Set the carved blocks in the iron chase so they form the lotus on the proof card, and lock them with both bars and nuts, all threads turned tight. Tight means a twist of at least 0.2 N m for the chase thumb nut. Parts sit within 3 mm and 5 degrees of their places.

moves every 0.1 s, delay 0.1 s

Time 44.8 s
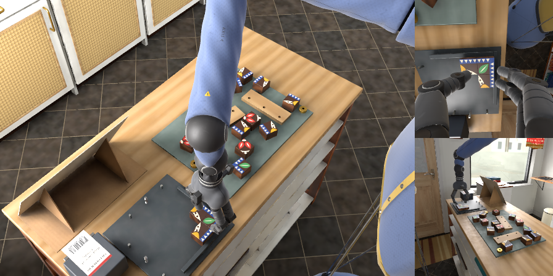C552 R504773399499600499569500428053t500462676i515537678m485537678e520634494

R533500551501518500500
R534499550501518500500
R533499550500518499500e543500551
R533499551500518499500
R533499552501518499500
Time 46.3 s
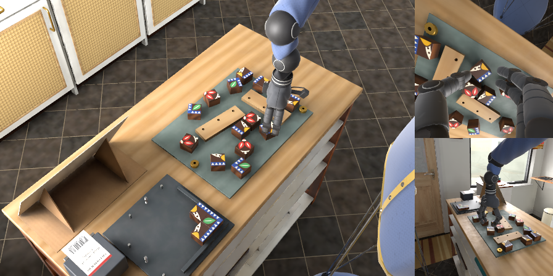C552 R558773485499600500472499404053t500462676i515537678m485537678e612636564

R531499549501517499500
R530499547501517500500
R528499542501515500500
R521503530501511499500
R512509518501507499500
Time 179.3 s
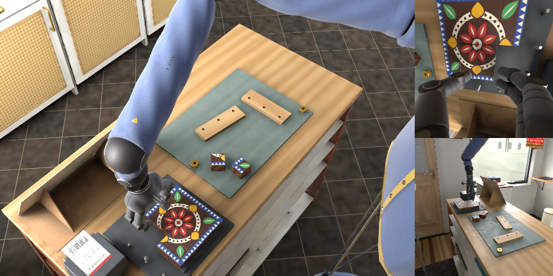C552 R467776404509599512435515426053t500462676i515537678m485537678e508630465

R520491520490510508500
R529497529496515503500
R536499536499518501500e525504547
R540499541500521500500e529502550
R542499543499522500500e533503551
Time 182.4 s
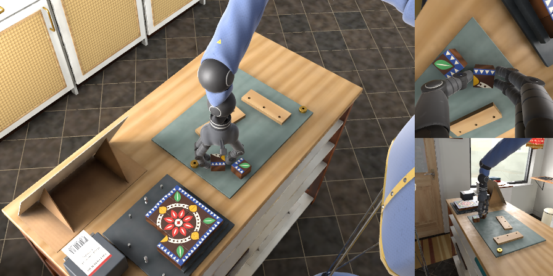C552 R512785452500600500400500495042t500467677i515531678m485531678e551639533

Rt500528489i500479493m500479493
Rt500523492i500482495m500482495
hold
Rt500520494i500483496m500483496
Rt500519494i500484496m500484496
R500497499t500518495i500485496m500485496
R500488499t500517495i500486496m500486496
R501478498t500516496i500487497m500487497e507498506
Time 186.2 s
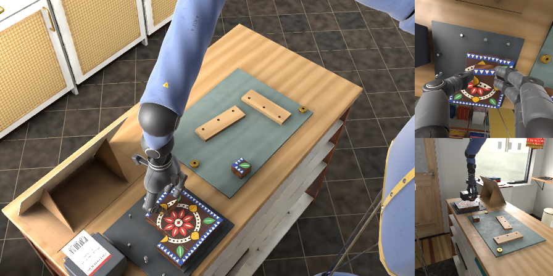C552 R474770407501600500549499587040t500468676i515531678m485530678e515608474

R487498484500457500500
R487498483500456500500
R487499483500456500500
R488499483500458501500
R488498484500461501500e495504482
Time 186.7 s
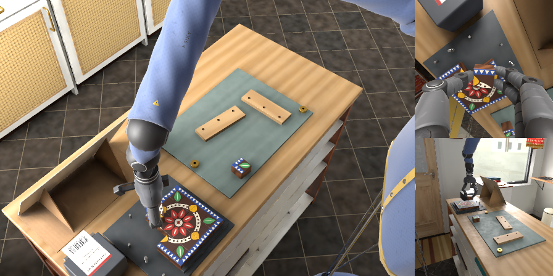C552 R466770398501600500469500595040t500468676i515531678m485530678e511602457

R489499486500465500500e495517499
R493507491500476500500e494529509
R497513495500487501500e495528510
R500510497500494501500e496521505
hold
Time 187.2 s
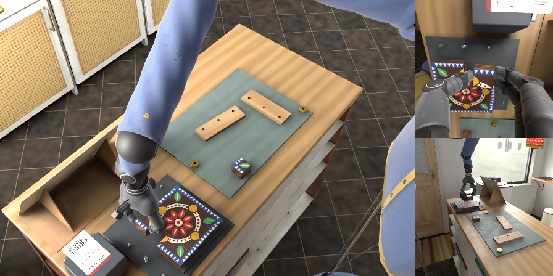C552 R461773393500600500425500566040t500468676i515531678m485530678e509609455

hold
hold
hold
hold
hold
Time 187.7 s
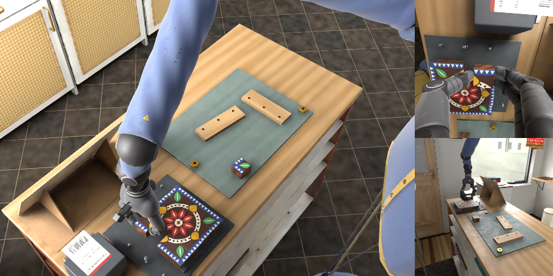C552 R461774392500600500424500565040t500468676i515531678m485530678e509610455

hold
hold
R501505499
R502512500500499499500
R502517500
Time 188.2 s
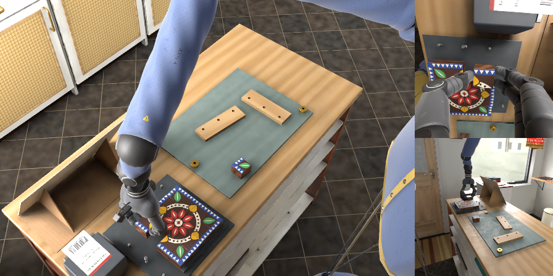C552 R461776392500600500424500565040t500468676i515531678m485530678e509611455

R501518499
R501515498
R500510499
R500505499
R501502499t500509498i500494499m500493498
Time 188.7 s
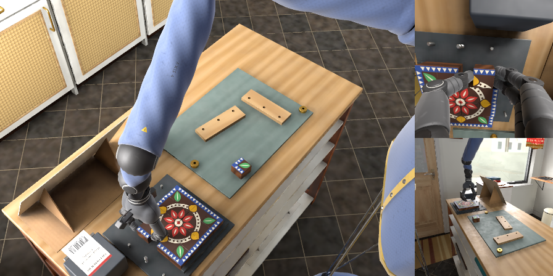C552 R461784393501600500423501564040t500468676i515531678m485530678e507618454

Rt500503499i500498499m500498499
R500499500t500499500i500501500m500501500
R499497501496500495500t500498500i500502500m500502500
R499495501492500490500t500497500i500503500m500503500
R499495501489500488500t500496500i500504500m500504500
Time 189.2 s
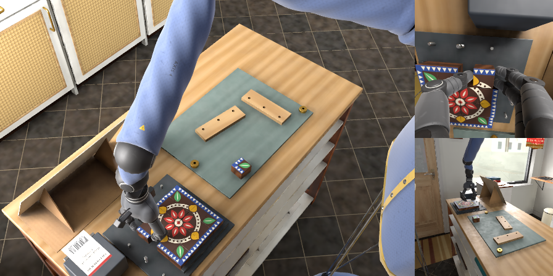C552 R461784393503600498423504564043t500466677i515532678m485532678e507619455

R499495500489500487500t500496500i500504500m500504500
R500495499489500487500
R502495497490500488500
R508497495494500492500
R513498491
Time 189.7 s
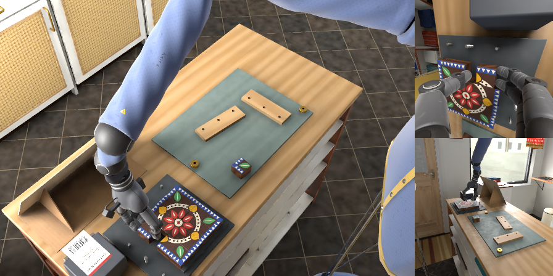C552 R462782392527594478428535560052t500462677i515537678m485537678e508626463

R514498490499500500500
R511498492
R508499495
R506500496
R504500497
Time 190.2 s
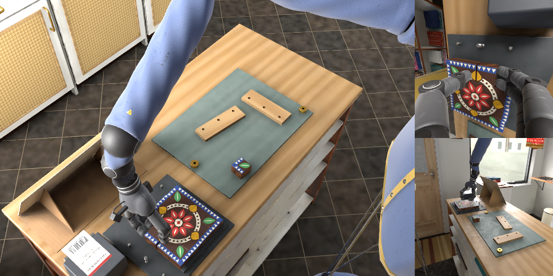C552 R467781389528593477428536559053t500462677i515537678m485537678e509626465

R503499498
hold
R502499499
hold
Rm500498500
R501498499
R500493500502501501500i500499500
R499488501504501504500
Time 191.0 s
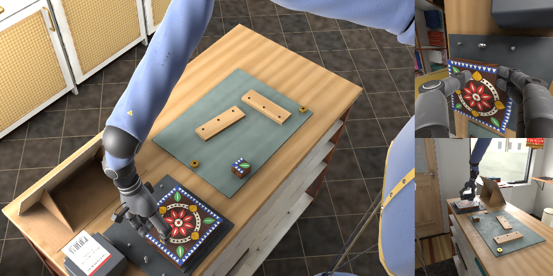C552 R468781388528593477428536559053t500462677i515538678m485538678e509626465

R501485500509500510500m500498500
R503485499513500515500
R506486500514501516500
R510488503513501515500m500501500
R519492514508501509500
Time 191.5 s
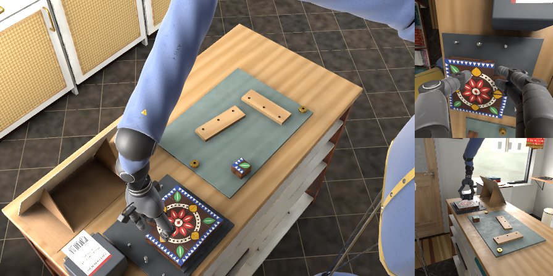C552 R468775389512599490424515563052t500462677i515537678m485536678e509613461

R529496525503501504500
R536499534501502501500m500501500
R542500538501502500500e513492534
R543500539500502499500e515492536
R543499539500502499500
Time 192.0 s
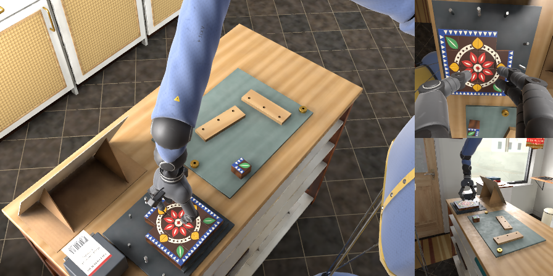C552 R481773402499600500425500566052t500462677i515537678m485537678e514606471

R543498538500502499500
R543499537500503499500
R543500538
R543500539501502500500e521496536
R543499538501502500500e523496536
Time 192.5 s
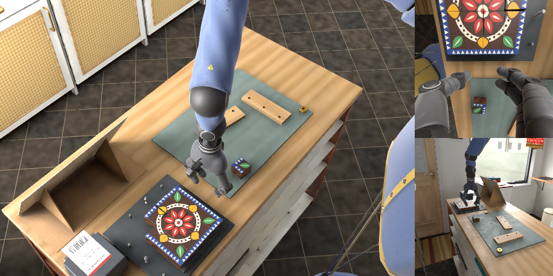C552 R507773425500600499428500569052t500462677i515537678m485537678e525603492

R542498537501503499500e525498537
R538500534e525500536
R532501529500502499500e525506535
R522505518e521518533
R512510509e515528528
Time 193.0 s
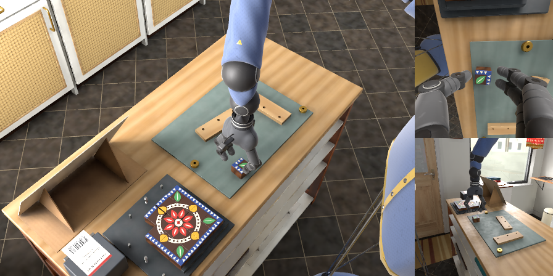C552 R526773443500600500431500572052t500462677i515537678m485537678e538602512

R505509503e509525519
R502504500e508518515
Re505510508
R501499499
hold
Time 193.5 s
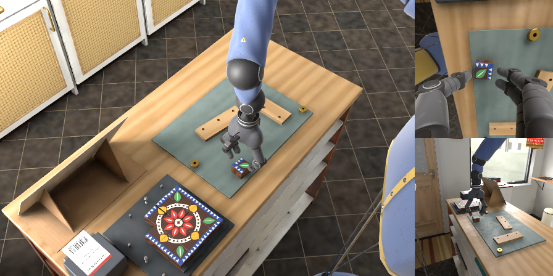C552 R531777448500600500431501573052t500462677i515537678m485537678e543612521

hold
R500507498e503516508
R500515498e507533516
R500517499e509539517
R500513500e510534515
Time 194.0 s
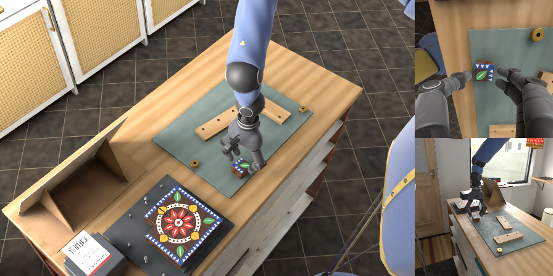C552 R531779447501600500431501573052t500462677i515537678m485537678e544618524

R501507499e508521511
hold
hold
Rt500504500i500496500m500496500
Rt500505500i500495500m500495500
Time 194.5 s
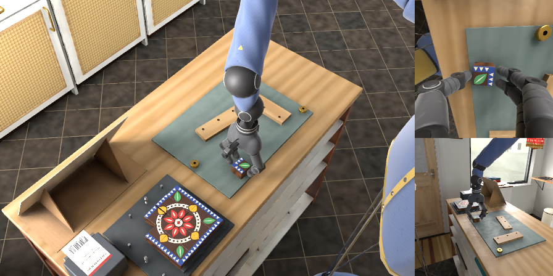C552 R530784448500600500431500573052t500462677i515537678m485537678e546627528

Rt500505500i500495500m500495500
Rt500501500i500499500m500499500
Rt500508498i500494499m500494499
Rt500518495i500487497m500487497
Rt500527491i500479494m500479494
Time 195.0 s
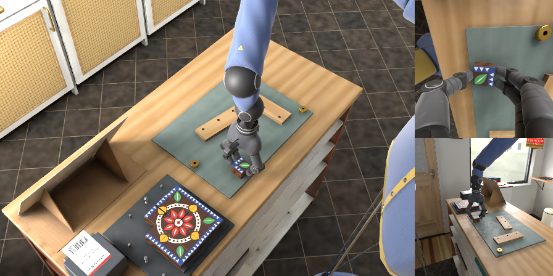C552 R530784448500600500431500573042t500467676i515532678m485532678e546627528

Rt500523491i500481494m500481494
Rt500521493i500482495m500482495
Rt500518494i500485496m500485496
Rt500516495i500486496m500486496
Rt500514496i500487497m500487497
hold
R501497498t500513496i500488497m500488497
R501489498i500489497m500489497e510502510
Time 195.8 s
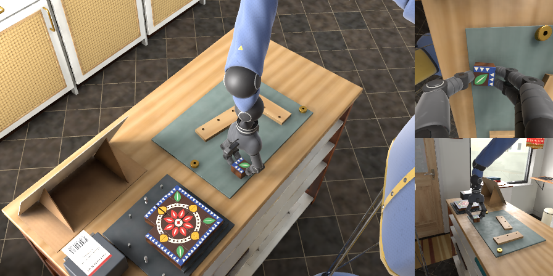C552 R531784448500600500431500573039t500469676i515531678m485531678e546627528

R500478498t500512496e517504516
R499469498t500512497e520505518
R494466496e515498513
R482475488
R469488480501499500500
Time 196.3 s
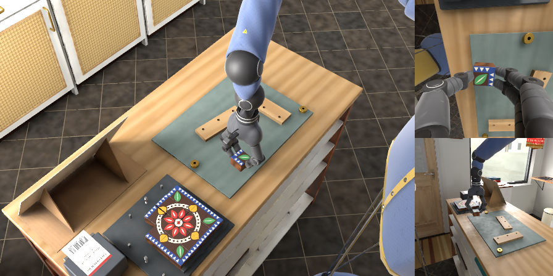C552 R528771446500600499431500573040t500469676i515531678m485531678e553627534

R458496472501498500500
R451498468501498500500
R448498467500498500500
R448498467500498500500e469501464
R448498467500498501500e470501462
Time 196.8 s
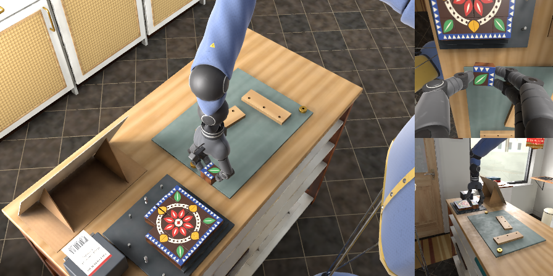C552 R504770431501600500429501570040t500468676i515531678m485530678e537626518

R449498467500497501500e472503462
R448498466e474506463
R447498466500498501500e475504461
R448499467500498501500
R449498467500497501500
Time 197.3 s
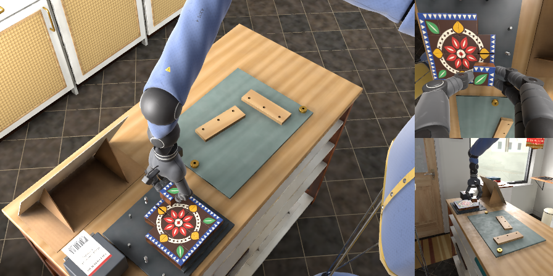C552 R478770415501600500426501568040t500468676i515531678m485530678e521627496

R454499470e480499457
R461500475500498502500e483500460
R475506483e489508474
R487512491e494512487
R496509497
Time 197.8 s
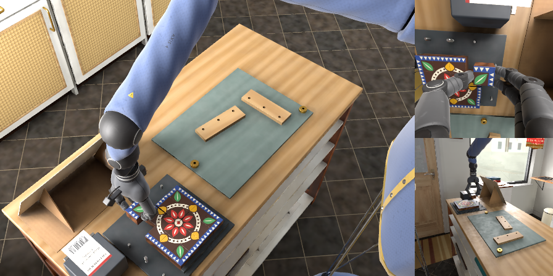C552 R455771401501600500424501565040t500468676i515531678m485530678e512628475

R499502499
hold
hold
hold
hold
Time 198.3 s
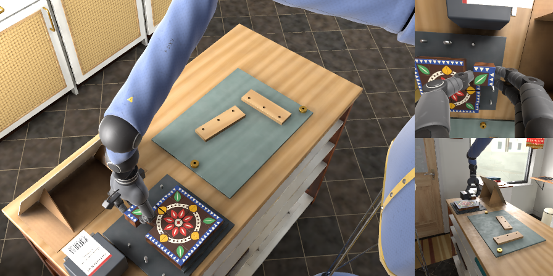C552 R454774401500600500424500565040t500468676i515531678m485530678e511630473

hold
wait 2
R500505499
R499512499
R500517498500499500500
R501519499
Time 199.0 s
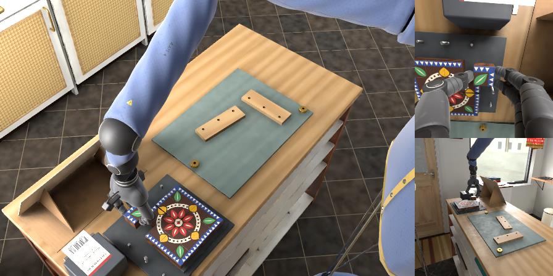C552 R453777401500600500424500565039t500468676i515531678m485530677e511632473

R502517499
R502513500t500514496
R502508500
R502504499t500511497i500491498m500493499
Rt500504499i500497499m500498499
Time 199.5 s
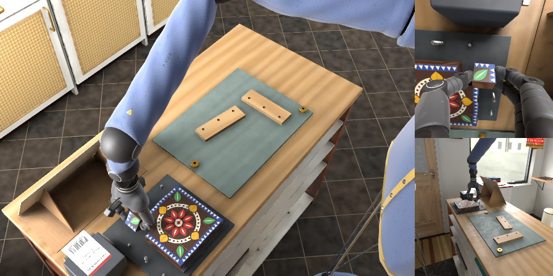C552 R453784401500600500423500564039t500468676i515531678m485530677e510637472

R501501500499500499500t500499500i500501500m500501500
R500499501496500495500t500498500i500502500m500502500
R499497501492500490500t500497500i500503500m500503500
R499495501490500488500t500496500i500504500m500504500
R500494500489500487500t500496500i500504500m500504500e497498495
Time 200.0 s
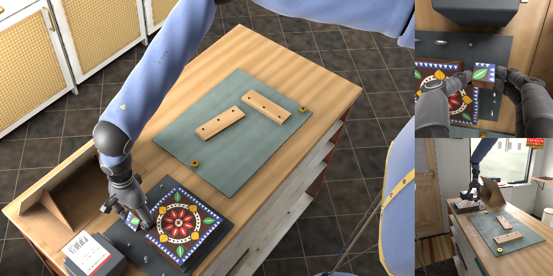C552 R453783401510599492424513564046t500465677i515534678m485533677e510639473

R501494499489500487500e496490485
R502494497490500489500m500502501e495490486
R508496494494500493500
R512497492
R513498492
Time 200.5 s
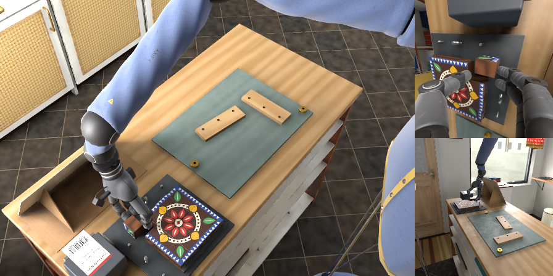C552 R455781400527594478428535560053t500462677i515537678m485537678e509635470

R512499493
R509499495
R507499495
hold
R502499498
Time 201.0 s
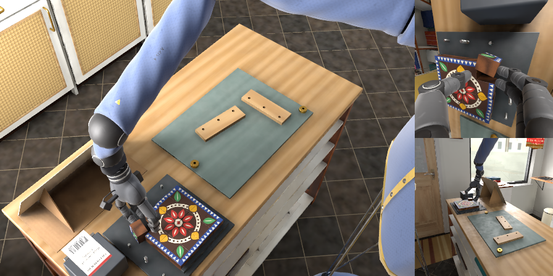C552 R460781397528593477429536560053t500462677i515537678m485537678e510635472

R502499498
hold
hold
R500493500501500501500i500498500
R499487500503500504500
R500483499507500509500
